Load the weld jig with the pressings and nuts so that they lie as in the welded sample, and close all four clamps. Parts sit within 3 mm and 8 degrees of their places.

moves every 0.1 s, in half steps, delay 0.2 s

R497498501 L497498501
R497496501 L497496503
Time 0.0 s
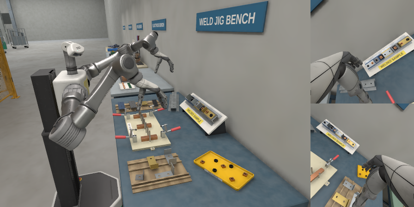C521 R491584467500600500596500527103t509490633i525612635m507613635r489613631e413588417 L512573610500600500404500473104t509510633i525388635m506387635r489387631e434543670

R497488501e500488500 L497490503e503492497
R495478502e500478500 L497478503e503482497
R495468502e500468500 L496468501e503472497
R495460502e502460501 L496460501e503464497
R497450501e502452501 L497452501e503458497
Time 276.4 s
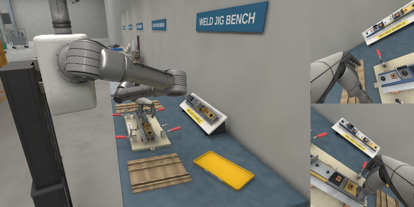C521 R483623523502600500597498523034t513518632i516589634m507547580r489543571e518554455 L456614611500600500414500449074t509510633i516388634m506453581r489456571e348541591

hold
hold
hold
R489500494500492500500t500502500i500497501 L492502493500510500500t500497501i500503501
R481502489500480500500t501506500i500492501 L483506488500522500500t501493501i500509502
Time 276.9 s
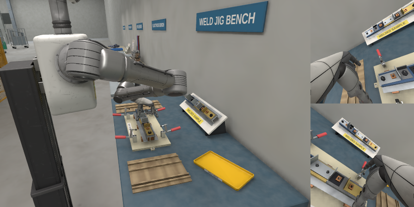C521 R483623523502600500597498523073t509490633i516612634m507547580r489543571e518554455 L456614611500600500414500449074t509510633i516388634m506453581r489456571e348541591

R469502485500468500500t501508500i500489501e509482499 L471512479500536500500t501490500i500512501
R459504479500458500500t501510500i500488500e511476500 L463516472500550500500t502490500i500513500
R451506476499452502500t501510500i500489500e509478499 L458520468500558500500t502490500i500511500
R449508475499450502500t501510500i500490500e510482497 L457522467498558499500t502490500i500510500
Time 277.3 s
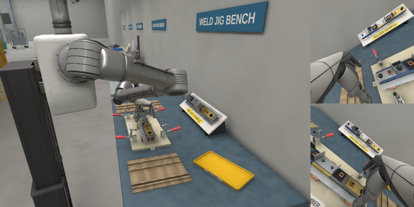C521 R479624521502600500593498535063t510496633i516604635m507547580r489543571e519552455 L453616609500600500407500462062t510503634i516397636m506453581r489456571e346535591

R456506480499456502500t501511500i500490500e507486498 L463518474498550499500t502489500i500510500
R466504483499464502500t502511500i500489500e506484500 L469512480498542499500t502489500i500510500
R469504485499468502500t502511501i500489500 L473510482500536500500t502489500i500511500
R469504485499468502500t502511500i500489500 L473510482500534500500t502490500i500511500
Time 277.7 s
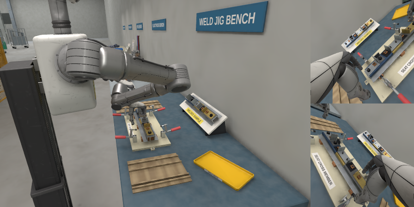C521 R469626517502600501576498565044t512508634i516590635m507547580r489543571e520549455 L445620603500600500400500502043t512491634i516411635m506453581r489456571e349519594

R468504484500468500500t501509500i500495500 L472512477499536502500t501492500i500505500
R468504484502468501500t501507500i500495500 L474510471499538502500t501493500i500505500
R464504483501464503500t499497500e504484501 L472512471499542502500t499501500i500505499m500500499
R459506479499456502500t499497500i500499500 L466516471497550501500i500501500m500499500
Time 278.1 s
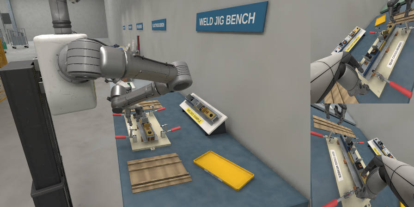C521 R463627514502600500559499581024t514522634i516578635m507547580r489543571e521546455 L439623601500600501404500527024t514478634i516422636m506453580r489456571e355510595

R451508476499450502500t500501500i500499500e506502489 L461520467497558501500t500500501i500501500
R447510476499448502500t501505500e507518481 L457520465498562499500t500498500e492544499
R448514475499446502500e506528477 L457522465497562501500t501491499i501508499m500500499r500500499
R448518475499446502500t500504499i500494499e506536470 L457524467499562502500t501497500i500501500m501500500r500501500
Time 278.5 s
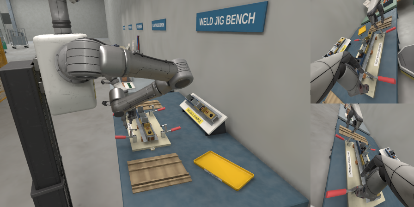C521 R454628511501600501531499595024t514521634i516576636m507547580r489543571e522545455 L432627595500600501419500559024t514478634i517424635m506453580r489456571e355514595

R451520476499450502500t500499500i500499500e503544467 L458524470499560502500t500495499i500503499r500501500
R460522481499458502500t500501500i500498500e500542470 L462524471499554502500t500501500i499497500m500500501r500500501
R468526484499466502500i500502500e498538476 L468524476499544502500t500501500
R478526490500480500500 L478522484499532502500
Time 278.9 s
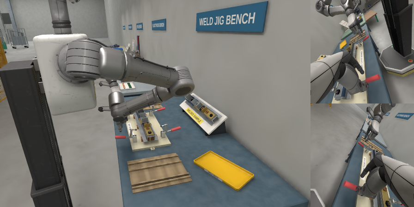C521 R443632506501600500494500600017t515526634i516572635m507547580r489543571e523552450 L423633589501600500452500588016t515472634i517427635m507453580r489457571e354522596

R489522494500490500500 L487520489499520502500
R495512496 L494510494
hold
hold
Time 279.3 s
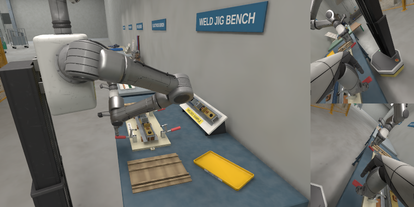C521 R439637504501600500477500597017t515527634i517574635m507547580r489543571e521558447 L418638586500600499475501597018t515473634i517426635m507453580r489457572e354528596

hold
hold
R498514499e497524484 L499514497
R498530499e492548469 L499532497503500499500
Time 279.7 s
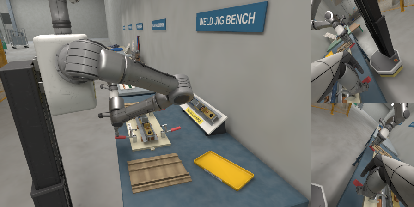C521 R439638504501600500476500597017t515527634i517574635m507547580r489543571e521558447 L418638586500600499476501597018t515473634i517426635m507453580r489457572e354528596

R499542497501498503500 L499540496
R499542497 L499540497
R499534497 L497534497
R499522497500500500500e490524486 L499522497
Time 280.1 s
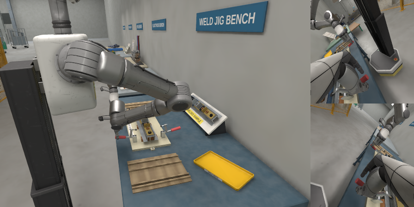C521 R439643504500600500476500597017t515527634i517574635m507547580r489543571e520566442 L418644586500600500476500597018t515473634i517426635m507453580r489457572e355533595

R499510497e493518489 L499510497
hold
hold
hold
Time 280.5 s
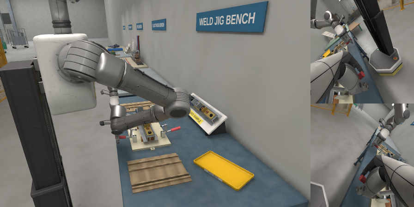C521 R438649505499600500476500597017t515527634i517574635m507547580r489543571e518571439 L418649586500600500476500597018t515473634i517426635m507453580r489457572e355538595

Rt500501500 Lt500499500
Rt501504500i500496500 Lt501496500i500503500
hold
Rt501504500 Lt501496500i500503500
Rt501503500i500496500 Lt501497500i500503500
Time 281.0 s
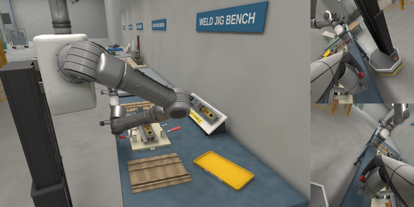C521 R438649504500600500476500597014t515529634i517572635m507547580r489543571e518571439 L418649586500600500476500597015t515471634i517427635m507453580r489457572e355538595

Lt501497500i500503500
R499500497t500503500i500496500 Li500504500
Ri500496500 Lt501497500i500504500
Rt500503500i500496500 Li500504500
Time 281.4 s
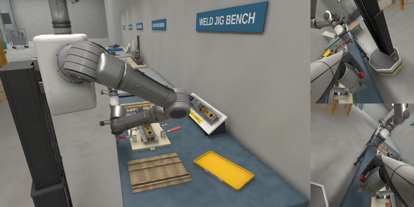C521 R438649504500600500476500597009t516533634i517568635m507547580r489543571e518571439 L418649586500600500476500597009t516467634i517431635m507453580r489457572e355538595

Rt500503500i500496500 Lt500497500i500504500
Rt500503500i500496500 Lt500497500i500504500
Rt500503500 Li500504500
Rt500503500i500498500 Lt500497500i500503500
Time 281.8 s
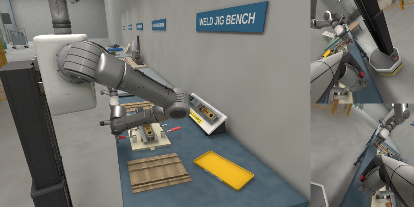C521 R438649504499600500476500597003t516536634i517563635m507547580r489543571e518571439 L418649586500600500476500597004t516464634i517435635m507453580r489457572e355538595

Rt500499500 Lt500501500i500501500
Rt500504499i501495498m500500499 Lt500496499i501505499m500500499r500500499
Rt500500501i500499500m499500500 Lt500500501i500501500m500500499
Rt499500500 Lt500501500m499500500
Rt500505498i501495498m500500499r500500499 Lt500495498i501505498m500500499r500500499
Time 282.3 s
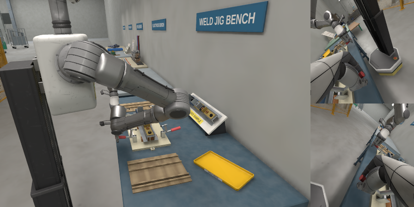C521 R438649504499600500476500597000t517538634i517560635m507547580r489543571e518571439 L418649586500600500476500597000t517462634i517439635m507453580r489457572e355538595

R501496498t500501500i500501500m501500500r500500501 L499494497t500499500i500499500m500500501r500500501
R501480498 L501480498t500496499i500503499m501500500r500500501
R503464499i499503501m500500501r500500501 L503464497t500492498i501507498m500500498r500500498
R507450498t501507498i501494498m500500499r500500498 L509450499t501484494i502515494m500500496r500500497
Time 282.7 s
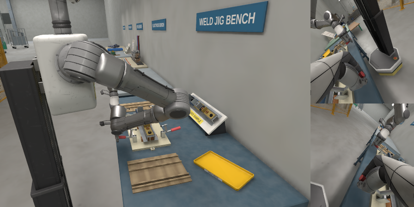C521 R438649504499600500476500597000t517541633i518557634m507547579r489543571e518571439 L418649586500600500476500597000t517459633i518443634m506453579r489457571e355538595

R513446500t501514495i502487495m500500496r500500497e521454514 L513444500t501485495r500500497
R518444502t501515495i502487495r500500497e523446513 L519444501500502500500t501487495i502511495m500500497r500500497
R524446504t501514495m500500497r500500497e524444509 L525444503t501488496i502509496m500500497r500500497
R530450506t501513495i502490496m500500497r500500497 L528448504t501488496m500500497r500500497
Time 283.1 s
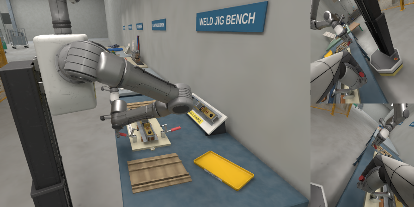C521 R440640505499600500476500597000t517540634i518559635m507547578r489543570e522565440 L420640586500600501476499597000t517457633i518445634m507453577r489457569e355531596

R533454508t501513495i502490496m500500497r500500497 L534454506t501488496i502510496m500500497r500500497
R536462507t501513495i502490496m500500497r500500497 L536464507t501488496m500500497r500499497
R534470506t501513496m500500497r500501497 L534472506t501489496i501509496m500500497r500499497
R531478507t499496501i498507502m500500507r500500506 L532478505t501490497i501508497m500500497r500499497
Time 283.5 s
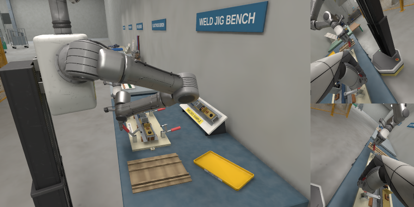C521 R446630506499600500476500597000t517543633i519554633m507547574r489543566e527554440 L426630588500600501476500597000t517457633i519446633m507453573r489456565e357527597

R528486506t500502499i500501500m500500507r500500506 L528482504t500492497i500506498m500499497r500499498
R528488504t500498501i499506502m500500503r500500506 L526484503t500493498i500504499
R523490502t499498501i499503501m500500502e510474497 L522488504t500495499i500503499r500498499
Lt500497499i500501499
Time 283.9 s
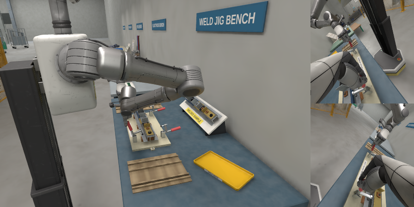C521 R453626508499600500475500597000t517542633i518558634m507547578r489543569e530547438 L433626589500600500476500597000t517457633i518445634m507452569r489455561e360528598

R503498499 Lt500498500i500499500m500500501r500500501
Lt499503501i499495502m500501508r500502508
L499496497
L507496498r500501506
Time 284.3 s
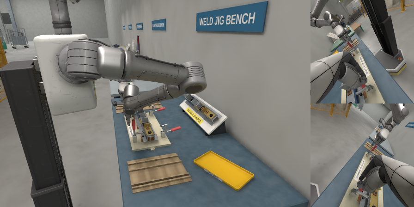C521 R456625509499600500476500597000t517540634i517561635m507547580r489544571e532544437 L436624590500600500476500597000t517457634i518444634m507452568r489454560e361529598

L515494501t500501500i500499500m500500502r500501505
L516494502500498500500m500500502
L515494501m500500502
L509496499m500500502
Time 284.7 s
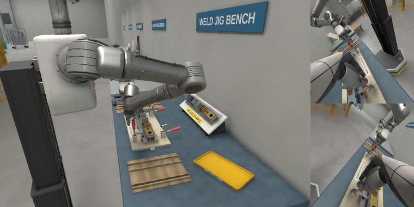C521 R456624509499600500476500597000t517540634i517561635m507547580r489544571e532544437 L437624590500600500476500597000t517460635i517439636m507453576r489456569e362530598

Lm500500502
Lm500500502
hold
L497496497
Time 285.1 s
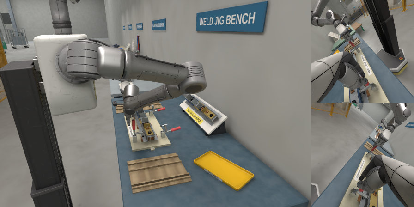C521 R456624509499600500476500597000t517540634i517561635m507547580r489544571e532544437 L440624591500600500475500597000t517460634i517439636m507453579r489457572e363531599

R495494496 L495494496
R493488495 L493488495
R493470495 L493470495
R495450496 L495452496
R498440495 L497444497
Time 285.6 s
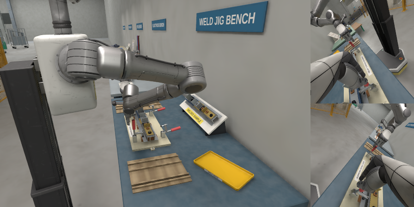C521 R455623509499600500476500597000t517540634i517561635m507547580r489544571e532544437 L439623591500600500475500597000t517460634i517439636m507453580r489457572e362530598

R499444496e507444509 L499448496
R499464497 L499466497499500502500
hold
hold
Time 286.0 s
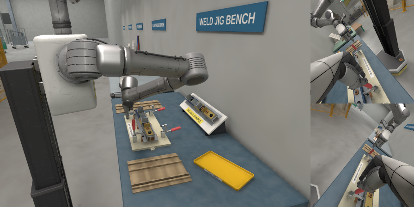C521 R455613508499600500476499597000t517540634i517561635m507547580r489544571e533535439 L438613591500600501476500597000t517460634i517439636m507453580r489457572e361522598

hold
B500501500
B502508500
B504521500
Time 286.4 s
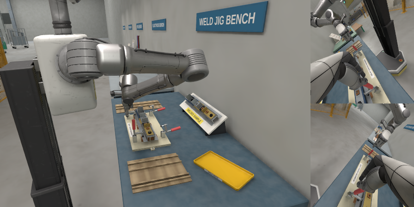C521 R455611509499600500476500597000t517540634i517561635m507547580r489544571e533533439 L438611591500600500476500597000t517460634i517439636m507453580r489457572e361521598

B507534500
R497500509 B509542500
B509544500
B508541501
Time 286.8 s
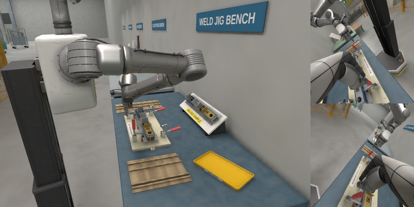C521 R453611515499600501476499597000t517540634i517561635m507547580r489544571e531533447 L437610597500600501476499597000t517460634i517439636m507453580r489457572e359521606

B506531501
L502490484 B503516500
hold
hold
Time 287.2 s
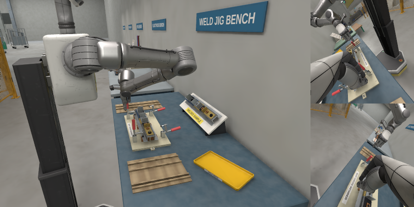C521 R448611535500600499475500597000t517540634i517561635m507547580r489544571e527532463 L432612617500600499475501597000t517460634i517439636m507453580r489457572e354521622

hold
hold
hold
hold
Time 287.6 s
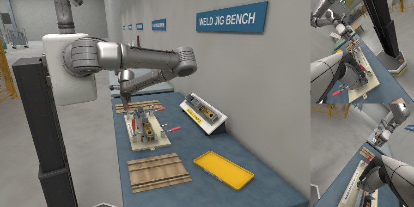C521 R449611532499600501476499597000t517540634i517561635m507547580r489544571e527533464 L432610614500600501476499597000t517460634i517439636m507453580r489457572e354521623

hold
hold
hold
hold
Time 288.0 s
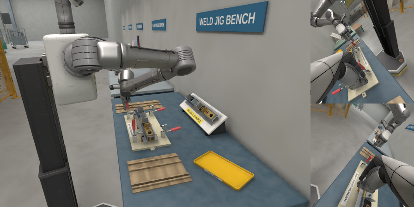C521 R448611534500600500475500597000t517540634i517561635m507547580r489544571e527532465 L432611616500600500475500597000t517460634i517439636m507453580r489457572e354521623

R518504498t500497500i500503500 L516504497t500502500i500498500
R539508497t499494500i499506500 L537510497t499505500i499495500
R569516493t499491500i499510500 L567516492t499508500i499491500
R593522489t498490500i499511500 L588518487t498510500i499489500
